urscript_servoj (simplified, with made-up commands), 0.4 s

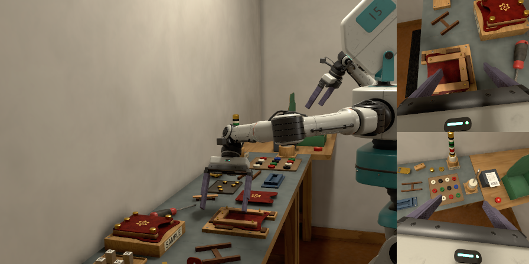R joints 80 63 -35 121 -101 111 49, 462 -329 1132, 57 -3 -82, -6 -100 0, 128. L joints 91 67 -101 97 -114 106 136, 409 532 885, -18 54 -82, 95 30 -1, 128. Torso joints 329. Base. Camera -331 1575 1338, 61 -77 -16, -79 -62 -4
right: servoj([1.3920, 1.1040, -0.6163, 2.1071, -1.7708, 1.9452, 0.8496])
right: rq_move(0)
left: servoj([1.5915, 1.1738, -1.7706, 1.6873, -1.9960, 1.8418, 2.3705])
left: rq_move(1)
set_torso([0.329])
set_base([0.000, 0.000, 0.0000])

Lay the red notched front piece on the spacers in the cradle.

left: servoj([1.6540, 1.2065, -1.7282, 1.8491, -1.9985, 1.8896, 2.2567])
left: rq_move(0)
